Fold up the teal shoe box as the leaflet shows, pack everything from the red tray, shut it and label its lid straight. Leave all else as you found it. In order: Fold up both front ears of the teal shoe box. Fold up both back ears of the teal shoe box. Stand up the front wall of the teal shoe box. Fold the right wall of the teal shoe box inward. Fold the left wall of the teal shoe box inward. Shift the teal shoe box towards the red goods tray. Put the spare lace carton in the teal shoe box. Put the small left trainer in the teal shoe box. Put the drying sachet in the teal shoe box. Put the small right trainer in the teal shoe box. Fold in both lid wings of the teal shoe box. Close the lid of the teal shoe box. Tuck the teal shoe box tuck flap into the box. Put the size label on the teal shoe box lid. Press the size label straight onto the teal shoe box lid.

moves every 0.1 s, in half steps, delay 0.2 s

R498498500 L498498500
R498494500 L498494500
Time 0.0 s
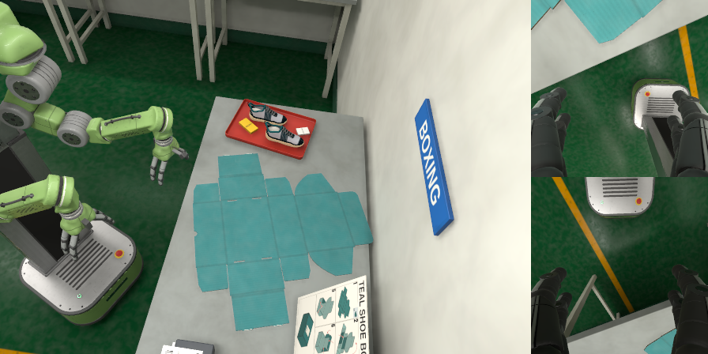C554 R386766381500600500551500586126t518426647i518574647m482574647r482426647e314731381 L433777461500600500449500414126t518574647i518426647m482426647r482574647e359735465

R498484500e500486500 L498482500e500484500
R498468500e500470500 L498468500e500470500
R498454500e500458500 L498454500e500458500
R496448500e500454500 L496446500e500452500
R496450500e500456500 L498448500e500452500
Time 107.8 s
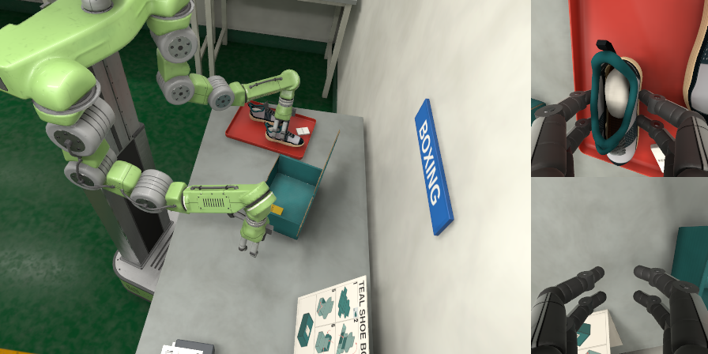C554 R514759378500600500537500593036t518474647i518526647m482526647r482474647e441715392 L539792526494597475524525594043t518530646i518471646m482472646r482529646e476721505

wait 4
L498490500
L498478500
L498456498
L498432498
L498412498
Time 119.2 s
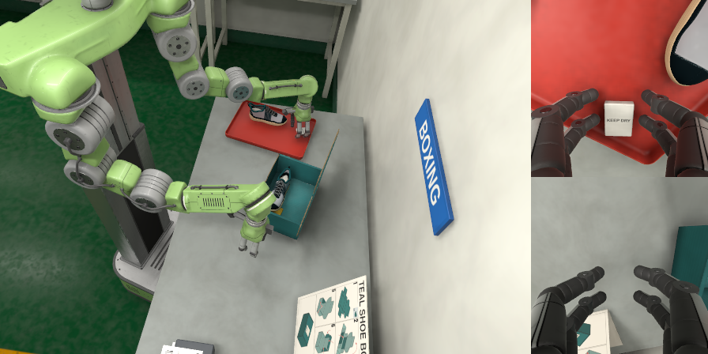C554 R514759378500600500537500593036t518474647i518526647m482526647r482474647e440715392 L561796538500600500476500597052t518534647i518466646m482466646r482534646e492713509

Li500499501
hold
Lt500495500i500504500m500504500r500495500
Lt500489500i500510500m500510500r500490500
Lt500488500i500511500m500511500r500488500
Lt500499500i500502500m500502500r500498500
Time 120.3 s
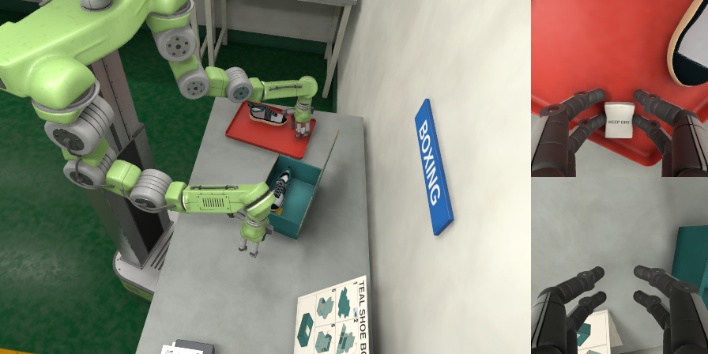C554 R514759378500600500537500593036t518474647i518526647m482526647r482474647e440715392 L561797538501600501476500597031t518523647i518476646m482475646r482525647e492713509

Li500502500
Lm500504499r500496499
Lt500499500
hold
hold
Li500502500m500503500
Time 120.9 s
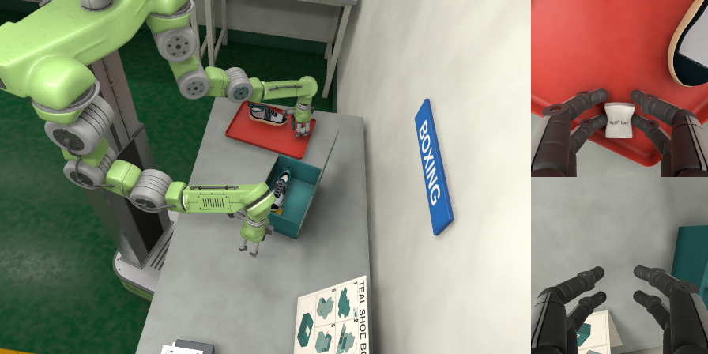C554 R514759378500600500537500593036t518474647i518526647m482526647r482474647e440715392 L561797538501600500476500597027t518521646i518478646m482477646r482524646e492713509

L498498500r500497500
hold
Lt500499500
Li500501500m500503499r500497499
hold
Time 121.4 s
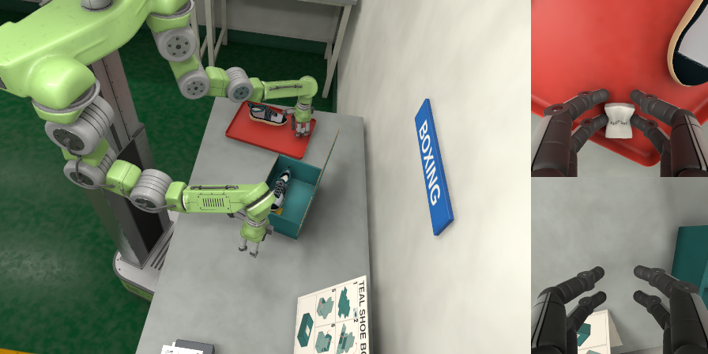C554 R514759378500600500537500593036t518474647i518526647m482526647r482474647e440715392 L561797538500600500476500597025t518520646i518479646m482478646r482522646e492713509

Lt500502501i500499501m500501500r500499500
L496490498m500500501
L494478498500502500500i500498501r500500501
L496454498
L496426498
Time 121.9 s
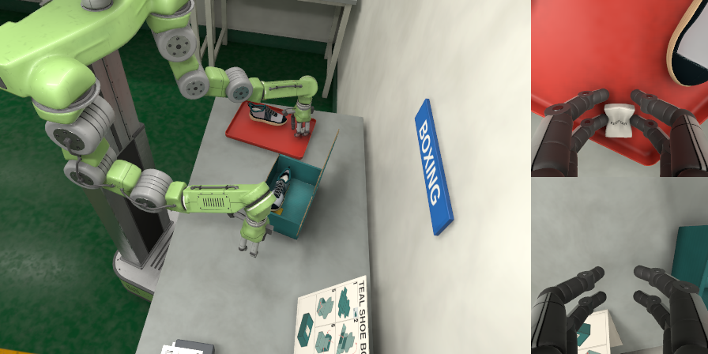C554 R514759378500600500537500593036t518474647i518526647m482526647r482474647e440715392 L561796538500600500476500597026t518521647i518479647m482478647r482522646e492713509

L498406498498500500500
L498396498m500502500r500498500
L498402486500502502500
L497412466500508502500
L494436436498516502500m500502499r500498499
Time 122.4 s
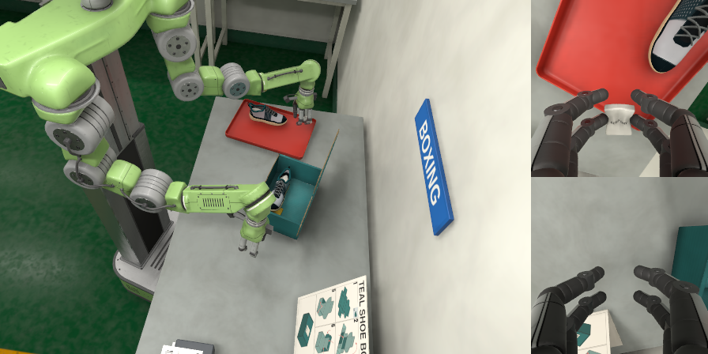C554 R514759378500600500537500593036t518474647i518526647m482526647r482474647e440715392 L561772537501600500477500597027t518521647i518478647m482478647r482522647e489707507

L494456404498524500500
L493474382500528500500
L493482376500528502500
L493492376498528502500
L495498374498530500500
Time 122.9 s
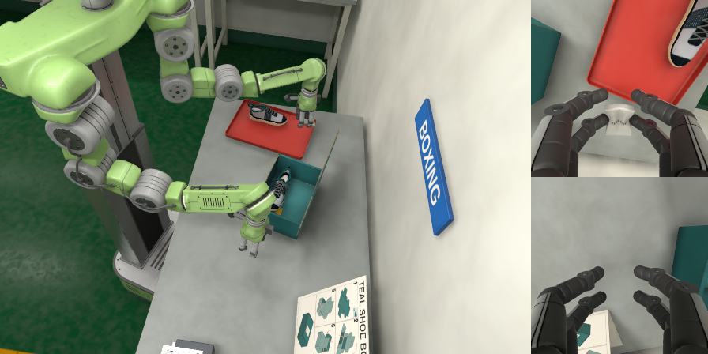C554 R514759378500600500537500593036t518474647i518526647m482526647r482474647e440715392 L560762513501600501497499600027t518521647i518478647m482479647r482521647e484704497

L495504374498530500500
L495504376498530500500
L495504376498528500500
L493504376500526500500
L493502382500522500500
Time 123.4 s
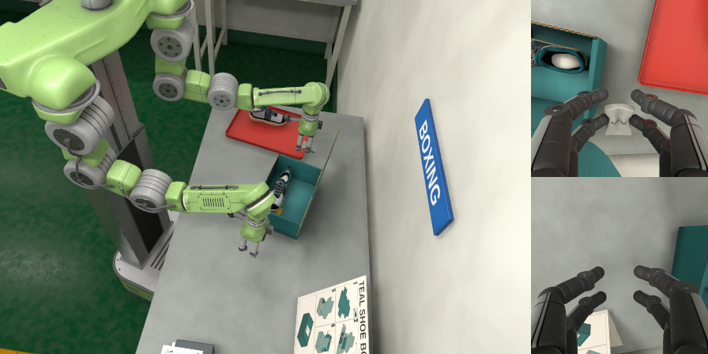C554 R514759378500600500537500593036t518474647i518526647m482526647r482474647e440715392 L559762483501600500521500598027t518521647i518478647m482479647r482521647e482704489

L493502394498518500500
L496502418498512500500
L497502446498506500500
L497500474498502500500m500501499
Lr500499499
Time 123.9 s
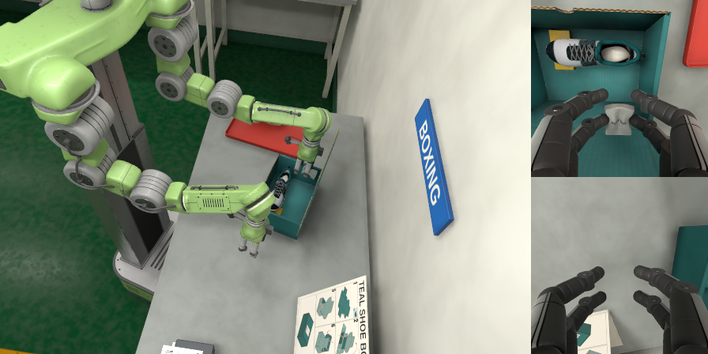C554 R514759378500600500537500593036t518474647i518526647m482526647r482474647e440715393 L559763456500600501537499593027t518521647i518478647m482479647r482521647e484704479

L498498500
hold
L498498500
L500504500
L502516498m500501500
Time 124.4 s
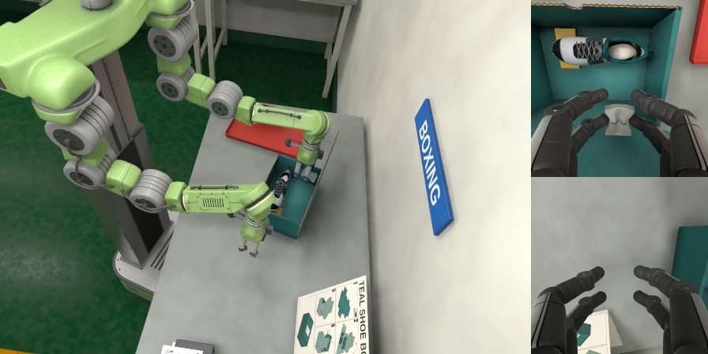C554 R514759378500600500537500593036t518474647i518526647m482526647r482474647e440715392 L558763454500600500537500593027t518521647i518478647m482479646r482521646e485703478

L502536498r500499500
L500556500m500500501
L500572500
L500578500
L498580500
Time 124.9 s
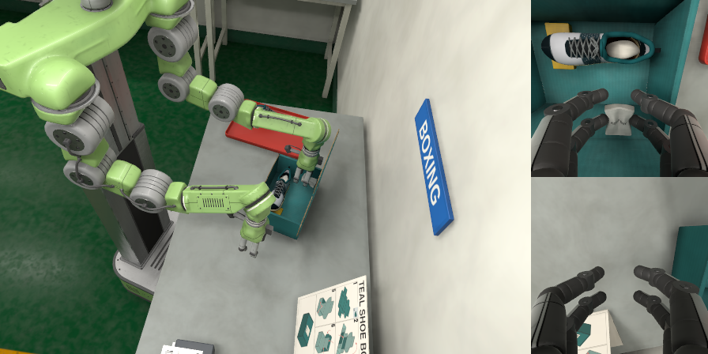C554 R514759378500600500537500593036t518474647i518526647m482526647r482474647e440715392 L559773454500600500537500593027t518521647i518478647m482478647r482522646e486706477

L498578500m500502500r500499501
L494568502
L492548502m500502499
L490530502r500499500
L492522504
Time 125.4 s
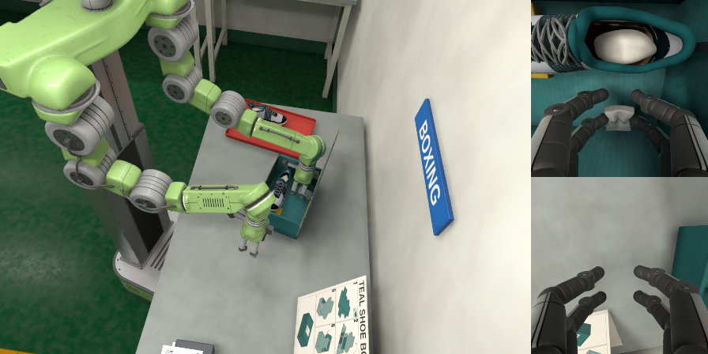C554 R514759378500600500537500593036t518474647i518526647m482526647r482474647e440715392 L559794454500600500537500593027t518521647i518478647m482478647r482522647e487714477

L494514502r500499499
hold
hold
hold
Lt500506500i500494500m500494500r500505500
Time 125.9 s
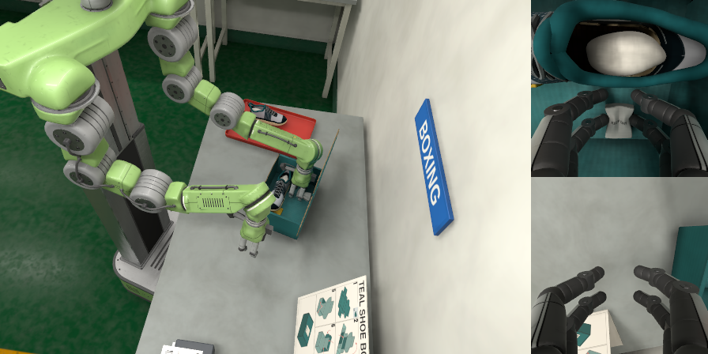C554 R514759378500600500537500593036t518474647i518526647m482526647r482474647e440715392 L558797454500600500537500593027t518521647i518478647m482479646r482522647e486715477

Lt500511500i500487500m500488500r500512500
Li500486500m500487500r500513500
Li500488499m500493500r500511499
Li500492499r500508499
Li500501500r500502500
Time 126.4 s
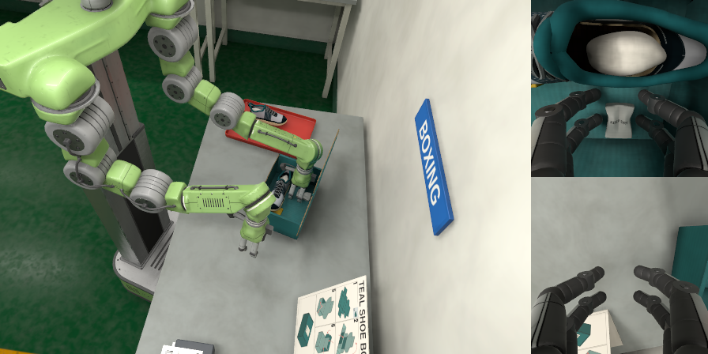C554 R514759378500600500537500593036t518474647i518526647m482526647r482474647e440715392 L558797454500600500537500593048t518531647i518467647m482468647r482532647e486715477

Lm500501500r500498501
Li500505501r500496501
hold
Lr500497500
L496490500i500501500
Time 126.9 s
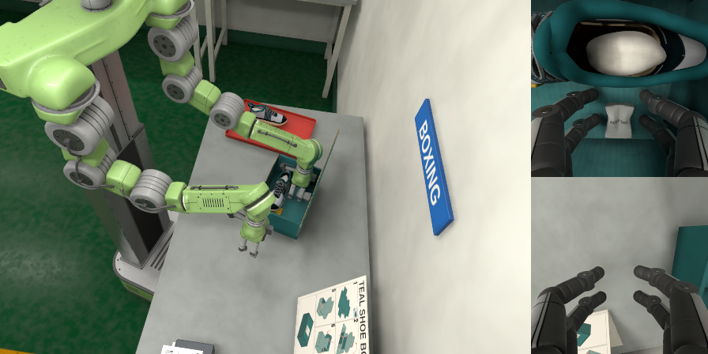C554 R514759378500600500537500593036t518474647i518526647m482526647r482474647e440715392 L558797454500600500537500593049t518532647i518467647m482468647r482534647e486715477

L498476500r500498500
L498448500r500499500
L498420500
L498400500
L498392502e498470500
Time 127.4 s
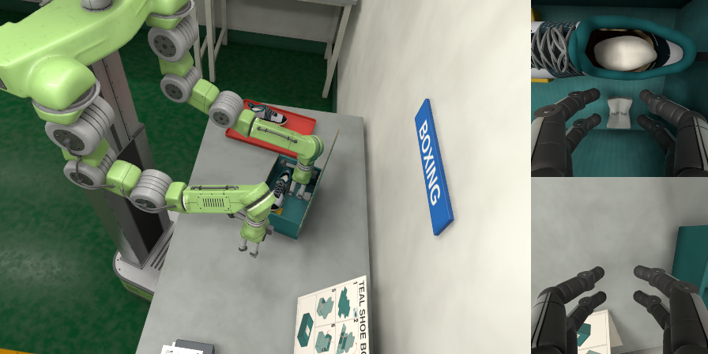C554 R514759378500600500537500593036t518474647i518526647m482526647r482474647e440715392 L558787454501600500537500593048t518532647i518468647m482468647r482532647e485712478

L491408524498498502500
L478438561496496504500
L466468593494496504500
L459484613492496504500
L455492623492494504500
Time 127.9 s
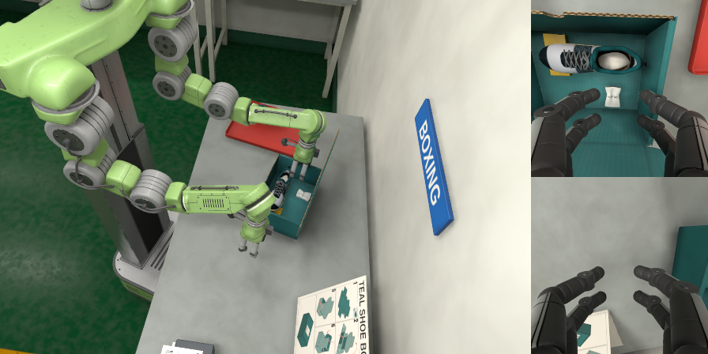C554 R514759378500600500537500593036t518474647i518526647m482526647r482474647e440714392 L555768462500600498535502593048t518532647i518468647m482468647r482532647e481708481

L455496625492494504500
L455496625492494504500
L457496623494494504500
L457496623494494504500
L455496623492494504500
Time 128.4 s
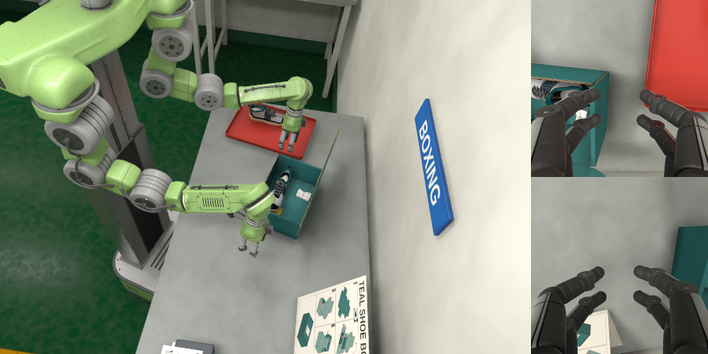C554 R514759378500600500537500593036t518474647i518526647m482526647r482474647e440714392 L544766494498599489531511595048t518532647i518468647m482468647r482532647e470709491

L455498623492494504500
L455502623494494502500
L455506623494494502500
L455510621492494502500
L459512617494494502500
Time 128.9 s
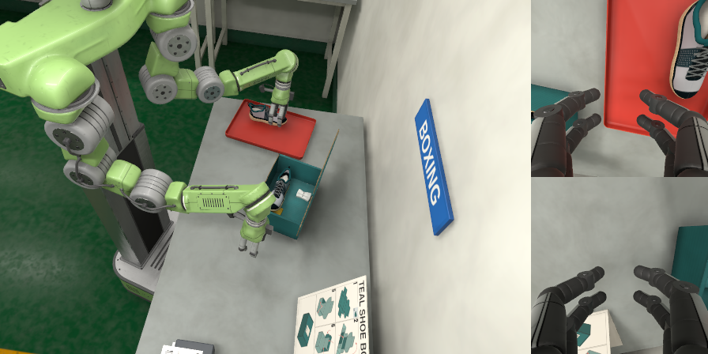C554 R514759378500600500537500593036t518474647i518526647m482526647r482474647e440714392 L532766529496598480524520595048t518532647i518468647m482468647r482532647e468708502

L463512609494494502500
L468510585496496502500
L477506557498498502500
L487502528
L494498510
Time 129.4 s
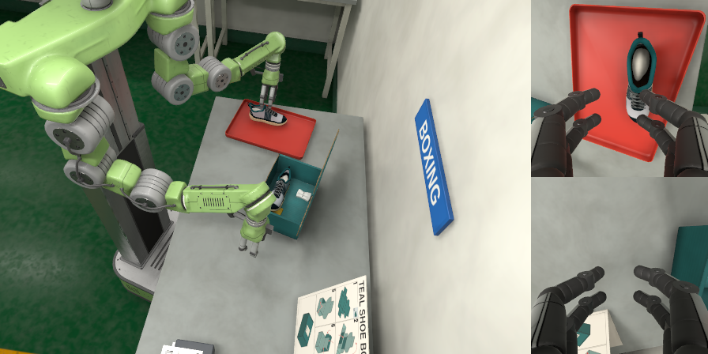C554 R514759379500600500537500593036t518474647i518526647m482526647r482474647e440714392 L523770554495596474520527594048t518532647i518468647m482468647r482532647e472707515

L498498500
hold
hold
hold
L492504500500496500500t500503500i500497500m500497500r500504500
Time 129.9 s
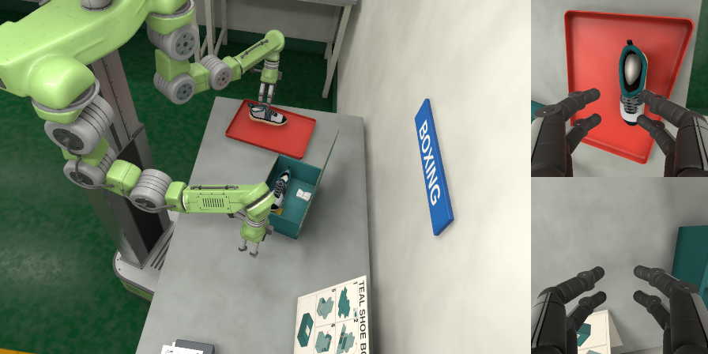C554 R514759378500600500537500593036t518474647i518526647m482526647r482474647e440714392 L523770555495597474520526594048t518532647i518468647m482468647r482532647e472707516

L486512502500494500500t500508500i500492500m500492500r500509500
L484524502500492500500m500492500
L488536502500494500500
L492552500500496500500
L496562500
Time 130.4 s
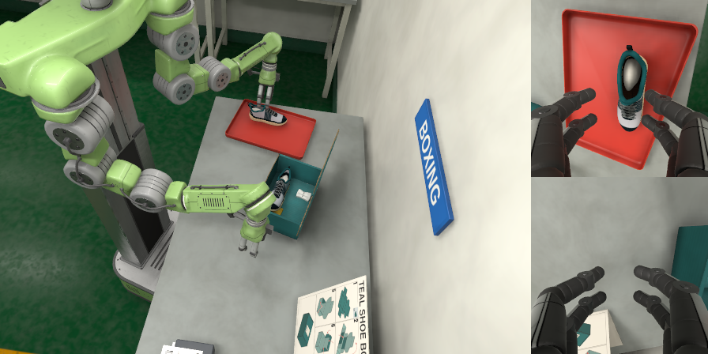C554 R514759378500600500537500593036t518474647i518526647m482526647r482474647e440714392 L521774556496596474516526595062t518539647i518461647m482461647r482539647e471708516

L498560500
L498550500
L498540498
L498530498
L496516498
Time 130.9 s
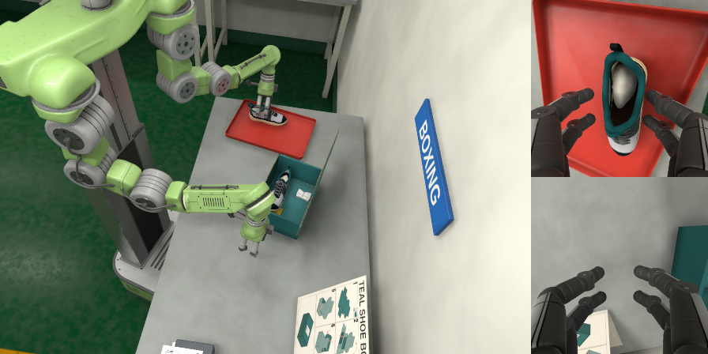C554 R514759378500600500537500593036t518474647i518526647m482526647r482474647e440714392 L520789556496596474515527595064t518540647i518460647m482460647r482540647e471715517

hold
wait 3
Lt500497500i500503500m500503500r500497500
Lt500491500i500508500m500508500r500492500
Lt500488500i500512500m500512500r500488500
Lt500488500i500512500m500512500r500488500
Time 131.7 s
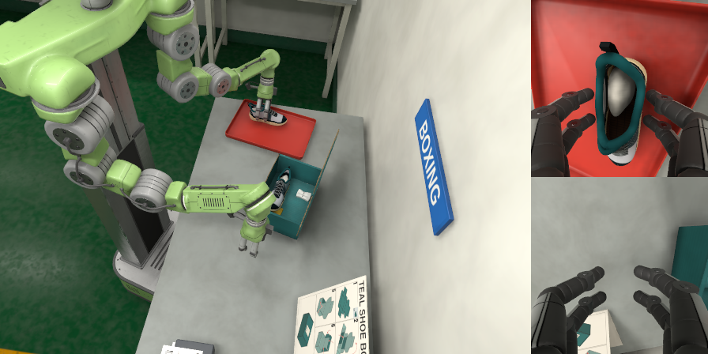C554 R514759378500600500537500593036t518474647i518526647m482526647r482474647e440714392 L520792556496596474515526595062t518539647i518461647m482461647r482539647e471716517

Lt500491500m500512500r500488500
Lt500497499i500506498m500502499r500497499
Lt500493497i500514496m500509497r500490497
Lt500488496i500521494m500516495r500484495
Lt500486496m500517495r500482495
